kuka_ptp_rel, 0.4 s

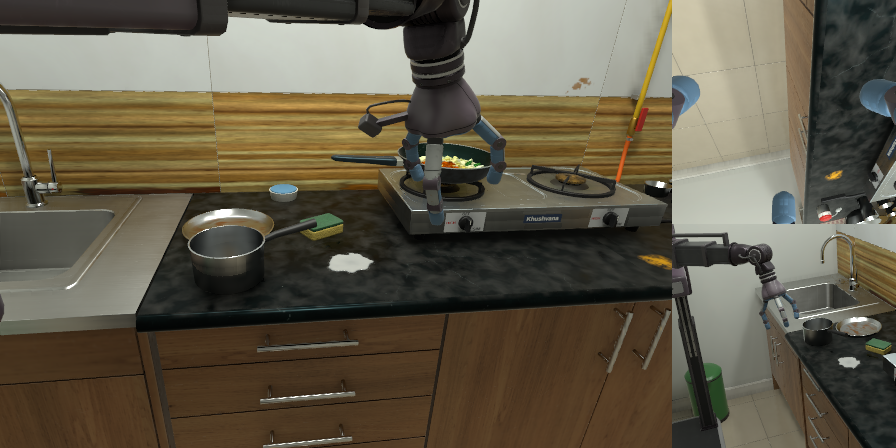R joints -49 114 78 -6 -72 -5, 533 521 275, 29 17 -94, 52 80 30, 108, tips 0 -65 147, 52 30 147, -52 30 147. Torso joints 852. Camera 298 -4 462, 14 90 -41, 99 -14 3

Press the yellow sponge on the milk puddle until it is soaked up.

PTP_REL {A1 -9.07, A2 17.1, A3 18.1, A4 -7.52, A5 4.13, A6 32.19}
GRIP(107.6)
SET_thumb({thumb_x 0.0, thumb_y -0.4, thumb_z 0.2})
SET_index({index_x -0.9, index_y -0.2, index_z 0.1})
SET_middle({middle_x 0.9, middle_y -0.2, middle_z 0.1})
